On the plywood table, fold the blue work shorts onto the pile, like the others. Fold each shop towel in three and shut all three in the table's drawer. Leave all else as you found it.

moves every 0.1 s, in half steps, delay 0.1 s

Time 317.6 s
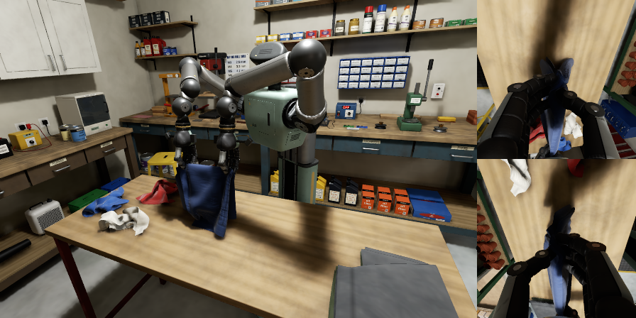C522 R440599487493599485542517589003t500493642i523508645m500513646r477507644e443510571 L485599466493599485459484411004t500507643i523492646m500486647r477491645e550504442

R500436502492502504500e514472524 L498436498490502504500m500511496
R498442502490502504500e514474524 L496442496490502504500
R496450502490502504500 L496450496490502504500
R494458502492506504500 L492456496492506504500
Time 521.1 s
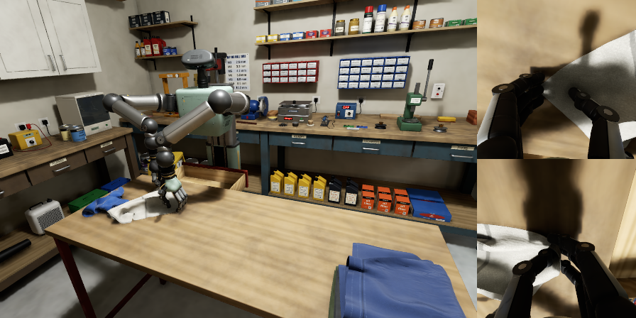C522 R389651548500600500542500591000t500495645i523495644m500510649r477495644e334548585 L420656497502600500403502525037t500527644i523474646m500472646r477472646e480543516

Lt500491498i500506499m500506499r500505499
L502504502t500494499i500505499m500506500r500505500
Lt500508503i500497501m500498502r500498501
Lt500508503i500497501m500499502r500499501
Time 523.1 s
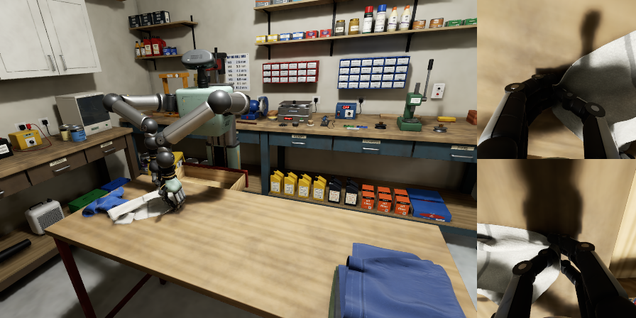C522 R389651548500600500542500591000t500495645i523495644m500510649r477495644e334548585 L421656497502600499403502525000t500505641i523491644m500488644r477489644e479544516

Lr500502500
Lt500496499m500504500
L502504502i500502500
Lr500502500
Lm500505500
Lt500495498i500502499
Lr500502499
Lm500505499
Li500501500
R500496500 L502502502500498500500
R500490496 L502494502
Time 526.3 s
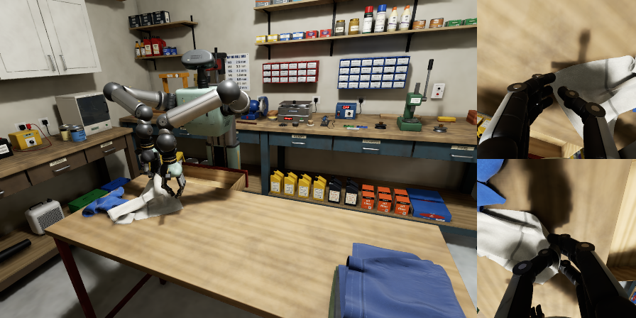C522 R386634536500600500541500591000t500495645i523495644m500510649r477495644e338534585 L425637494500600500400500494015t500515646i523485648m500483647r477484648e489535516

L496504510500484500500i500490499
L496504510500484500500
L496504510500484500500m500498500
L496506510500484500500
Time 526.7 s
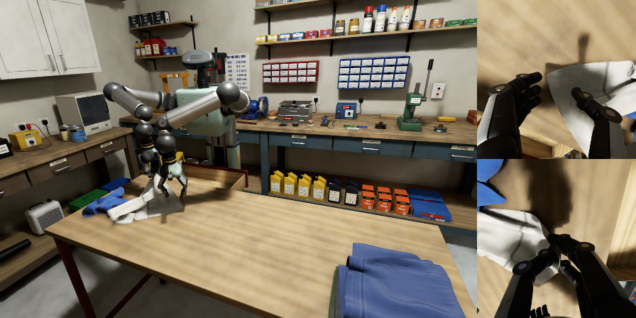C522 R386634536500600500541500591000t500495645i523495644m500510649r477495644e338534585 L424638495500600500401500483051t500534645i523468646m500466646r477467647e489536516

L496506510500484500500i500499500
L496506510500484500500
L496504510500484500500
L494504510500484500500
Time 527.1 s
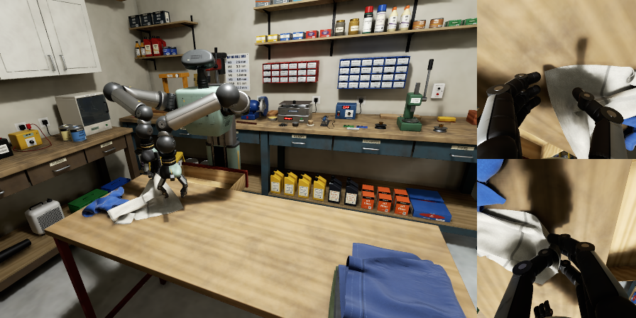C522 R386634536500600500541500591000t500495645i523495644m500510649r477495644e338534585 L423640497500600500404500471052t500536645i523466646m500466646r477466647e488538515

L494504510500484500500
L496506510500484500500
L498506510500484500500
L496504510500484500500
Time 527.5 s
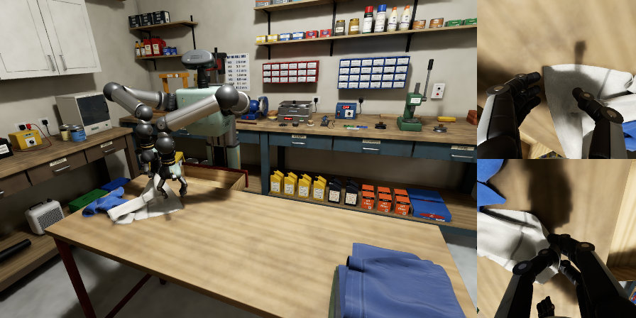C522 R386634536500600500541500591000t500495645i523495644m500510649r477495644e338534585 L422641498500600500408500460052t500536645i523466646m500466646r477466647e488540515

L496502508500486500500
L498502508500490500500
L498502506498492500500
hold
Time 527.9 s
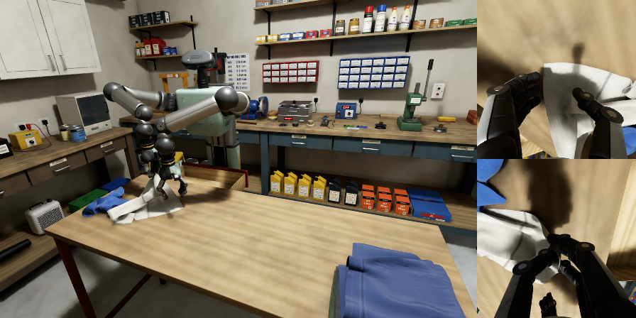C522 R386634536500600500541500591000t500495645i523495644m500510649r477495644e338534585 L421642500500600500413500451052t500536645i523466646m500466646r477466647e487541515

L500500504500498500500
hold
hold
hold
L500502502
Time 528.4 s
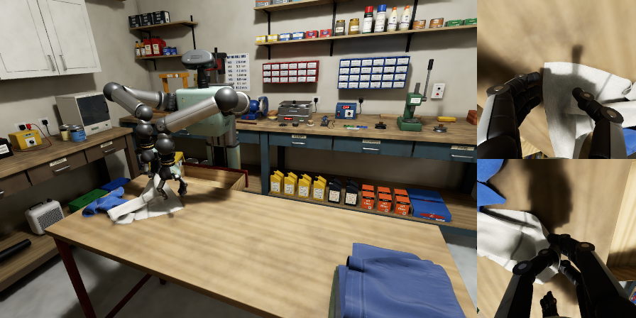C522 R386634536500600500541500591000t500495645i523495644m500510649r477495644e338534585 L421643500500600500414500449052t500536645i523466646m500466646r477466647e487541515

L500508500500502500500
L500514500
L498516500500502500500
L498520502500502500500
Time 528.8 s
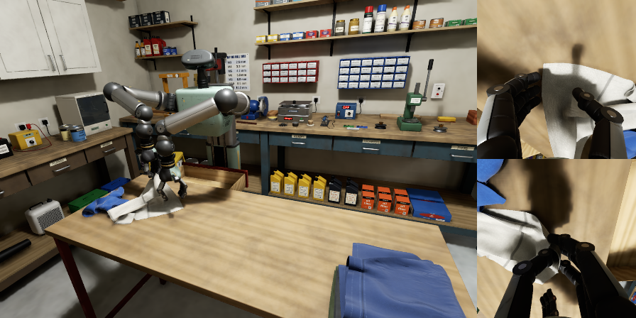C522 R386634536500600500541500591000t500495645i523495644m500510649r477495644e338534585 L420645500500600500414500450052t500536645i523466646m500466646r477466647e486542514

L496524502500504500500
L496526500500504500500
L496526500500504500500
L498522500
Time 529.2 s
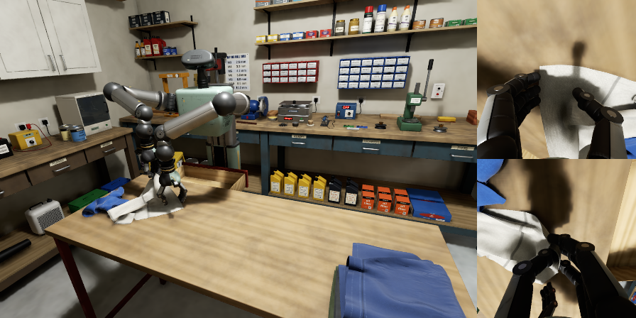C522 R386634536500600500541500591000t500495645i523495644m500510649r477495644e338534585 L419651500500600500412500452052t500536645i523466646m500466646r477466647e484546514

L498520502498502500500
L498514502498502500500
L498510502500502500500
hold
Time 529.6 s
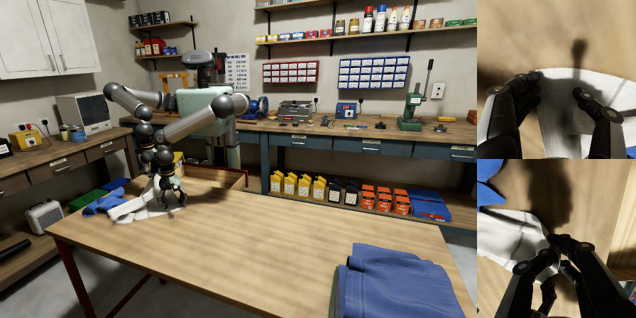C522 R386634536500600500541500591000t500495645i523495644m500510649r477495644e338534585 L419655499500600500411500454052t500536645i523466646m500466646r477466647e483548514

hold
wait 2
L502500502
L502502502
L502504502502500498500
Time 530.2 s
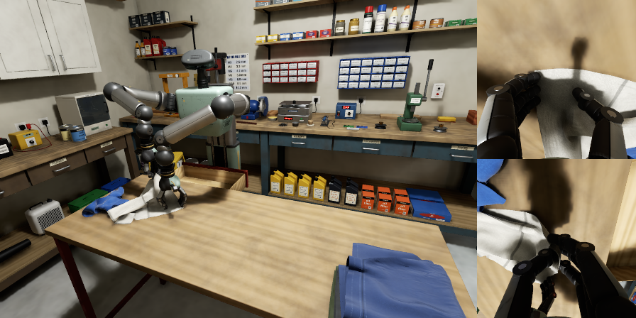C522 R386634536500600500541500591000t500495645i523495644m500510649r477495644e338534585 L419655499500600500411500454052t500536645i523466646m500466646r477466647e482549514

L500506500
L500506502500500498500
hold
hold
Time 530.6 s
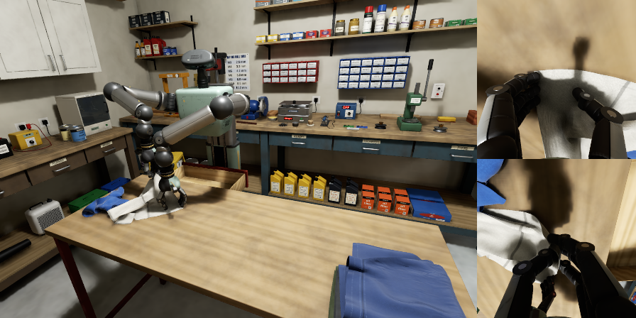C522 R386633537500600500541500591000t500495645i523495644m500510649r477495644e338534585 L419656499502600501411502454052t500536645i523466646m500466646r477466647e481549514

L500504500t500494499i500503500m500503500r500503500
L498504500t500488498i500506499m500506499r500506499
L496504500t500484497i500508499m500508499r500509499
L496504500t500486497i500508499m500509499r500509499
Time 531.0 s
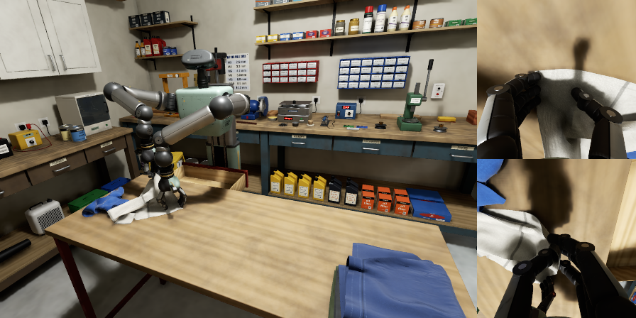C522 R386634536500600500541500591000t500495645i523495644m500510649r477495644e338534585 L419656499502600501411502454047t500531644i523468646m500467646r477468646e480549514

L496504500t500489497i500508499m500508499r500508499
L496504500t500492498i500508499m500508499r500508499
L496502500i500506500m500506500
L496502500t500495500i500505500m500506500r500506500
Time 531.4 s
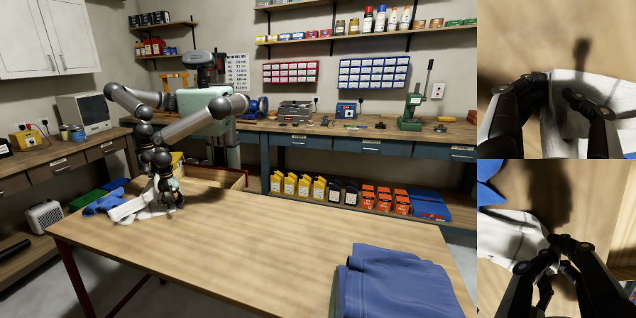C522 R386634536500600500541500591000t500495645i523495644m500510649r477495644e338534585 L418656499502600501411503454023t500517641i523477645m500477645r477477645e479550515

L496504500
L496504500t500496500i500504500m500504500r500504500
L496504498t500499501i500503501
L494504498t500497500i500503500m500503500r500503500
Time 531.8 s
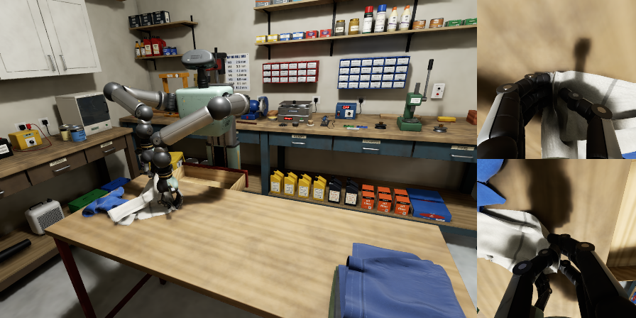C522 R386634537500600500541500591000t500495645i523495644m500510649r477495644e338534585 L417656498502600501411502454014t500513641i523482644m500482644r477482645e478550515

Lt500499501i500502501
L496504500t500495499i500504500m500504500r500504500
L496504500m500504500
L496504500t500495499i500504500m500505500r500504500
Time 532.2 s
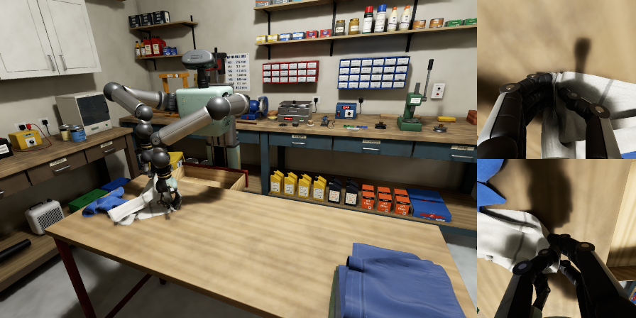C522 R386634536500600500541500591000t500495645i523495644m500510649r477495644e338534585 L416656498502600501411502454009t500511641i523485645m500484644r477485645e477550515

L496504500t500496499i500504500m500504500r500504500
L494504500t500496499m500504500
L494504500t500496499i500504500m500504500r500503500
L494504500t500495499r500503500
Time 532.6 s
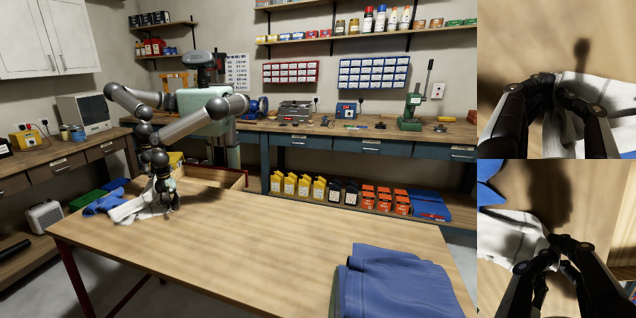C522 R386634536500600500541500591000t500495645i523495644m500510649r477495644e338534585 L415656497502600501411502454001t500507640i523489644m500488644r477490644e476550515

L494504500m500505500
L496504500t500494498i500503499r500503499
Lm500506499r500503499
Li500503499
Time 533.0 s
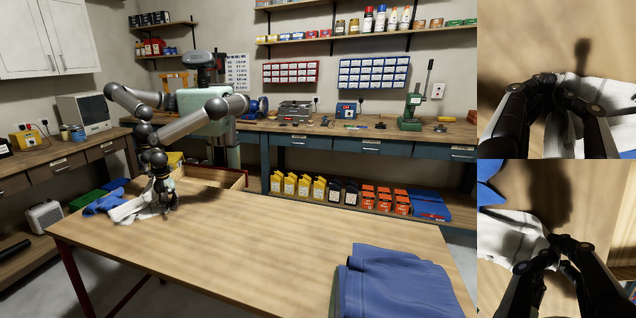C522 R386634537500600500541500591000t500495645i523495644m500510649r477495644e338534585 L414656497502600501411502454001t500506641i523491644m500488645r477492644e475550515

Lm500507499
L498504502r500502500
hold
Lt500493497i500503500m500507498
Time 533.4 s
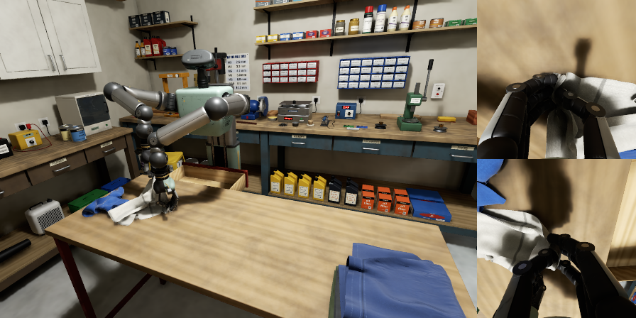C522 R386634537500600500541500591000t500495645i523495644m500510649r477495644e338534585 L414656497502600501411502454001t500506642i523492644m500488645r477493644e475550516

Lr500502499
hold
Li500503499m500508498
hold
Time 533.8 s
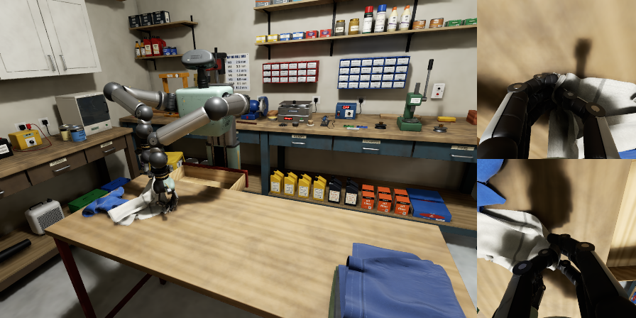C522 R386634536500600500541500591000t500495645i523495644m500510649r477495644e338534585 L414656497502600501411502454000t500506642i523493645m500488645r477494644e475550516

R500498500 L502500502
R500494500 L502492502500500502500r500501500
R500488498 L504478500500498502500t500492497
R500480496 L506462500498494504500r500501500
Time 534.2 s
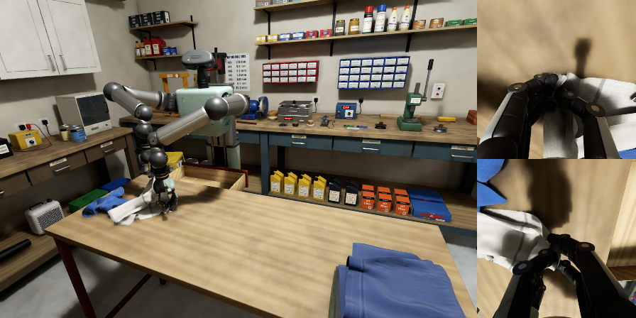C522 R386633536500600500541500591000t500495645i523495644m500510649r477495644e338534585 L414656497502600501411502454000t500506642i523494645m500489646r477495644e476550515

R498476494 L510452498498492504500i500503499r500501500
R494472492 L516448496500488502500t500492496m500509497r500502500
R490468486 L522446490500486500500
R488466484e508478504 L528448486500486498500i500503499
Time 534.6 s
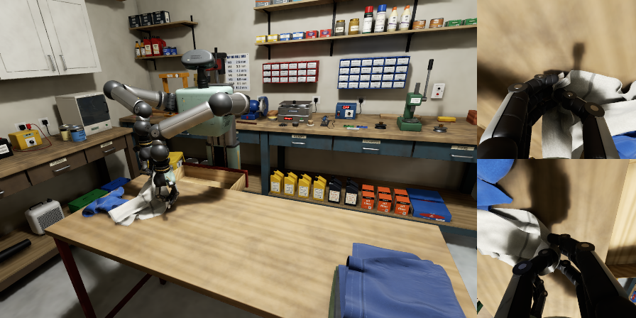C522 R385629535500600500541500591000t500495645i523495644m500510649r477495644e339532586 L415646496499600500414499448000t500506642i523494644m500488646r477496644e481545515

R488466484e516466504 L528448484500486500500
R488466482e518466504 L526448486500486500500t500491496
R490462478498500500500e516474502 L522448486500484500500
R490462476496500502500 L516450488496484502500e516472506
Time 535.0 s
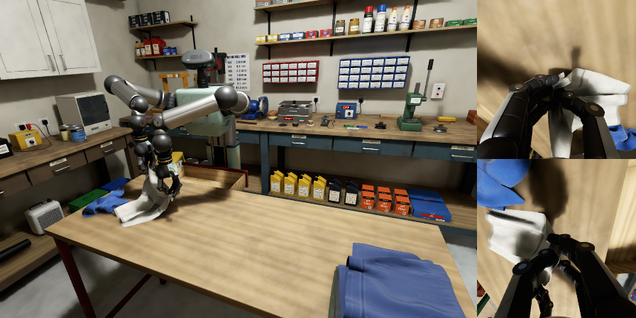C522 R382621530500600500541500591000t500495645i523495644m500510649r477495644e341525588 L421635492499600500421500439000t500506642i523495644m500488646r477497644e487539515

R486460474492500504500 L512448486494484504500i500503499m500510497e516462510
R486458472492500504500 L510448486494484504500e512462512
R486456470492500504500 L508450486492484504500r500501500e510470510
R485456466492500504500 L506452484492484504500
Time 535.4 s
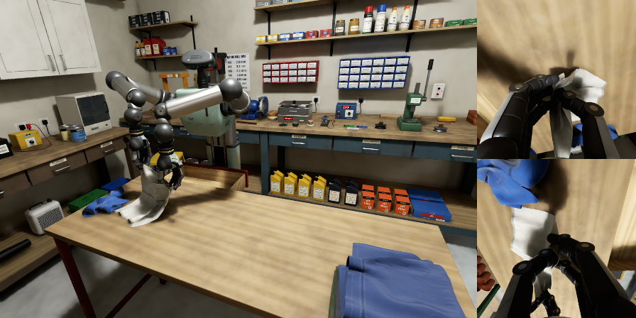C522 R379613524498600496541505591000t500495645i523495644m500510649r477495644e344520589 L424625489497600497429496430000t500506643i523495644m500488647r477497644e492532517

R483454464492500504500 L504452482492486504500i500503499
R483454464492500504500 L502452480494486504500
R483454466490500504500 L500450480492484504500e498468514
R483454466490500504500 L498452482492484504500m500511497e496464518
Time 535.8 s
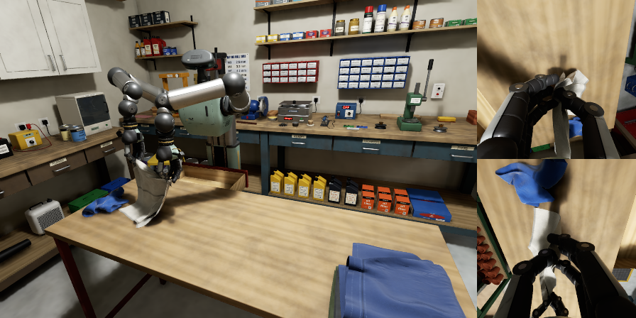C522 R376603516495599490541511591000t500495645i523495644m500510649r477495644e347516589 L424614484495599491437489423000t500506643i523495645m500488647r477498644e495527519

R481454466490500504500 L496452482492486506500e496472514
R483456466490500504500 L496454480492488506500
R485458466490500504500 L496454478490490506500t500490495i500503499
R483456466490500504500 L494456478490492506500m500511496r500501500
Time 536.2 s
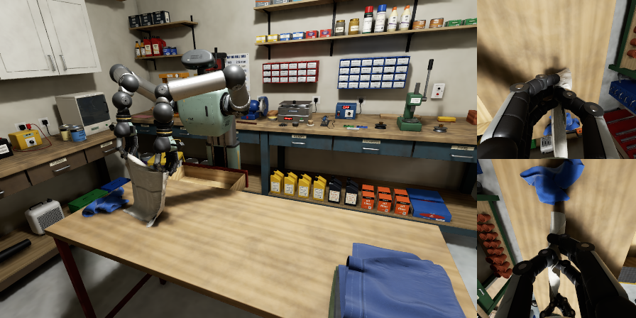C522 R372594508492598483541518590000t500495645i523495644m500510649r477495644e351513589 L424604479492598484446482418000t500505643i523496644m500488647r477498644e495520522

R483456466488500506500 L492456476490492506500
R483456468488500506500 L490454474488494506500
R483456468488500506500 L488456472488494508500i500502500
R481458466488500504500 L488458472490494508500
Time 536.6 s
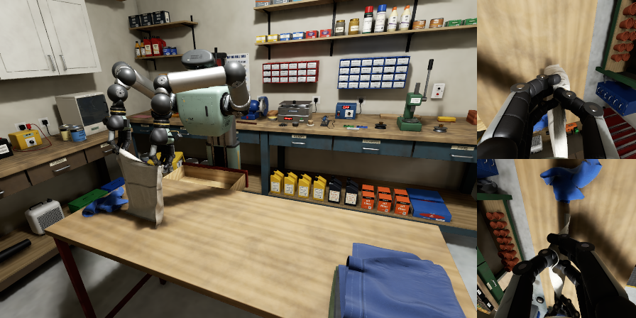C522 R369584500489596476539527588000t500495645i523495644m500510649r477496644e354510589 L422595473488596476452473416000t500505643i523497644m500488648r477498644e496517524

R483458466488500504500 L490456470490494506500r500501499
R483458466488500506500 L490458470488494506500
R483458468488502506500 L488460472490494506500
R486464474490502504500 L490464476492494506500r500501500
